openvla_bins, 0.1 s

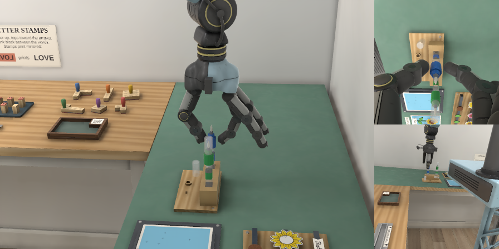R 55 21 1121, 3 90 43, 99 4 -15, 24, tips 0 -25 175, 30 111 167, 0 22 177, -30 110 168. Camera 630, -3 -90 -43

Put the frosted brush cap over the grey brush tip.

128 127 133 123 102 114 43 128 127 129 128 129 127 128 128 128 128 131 126
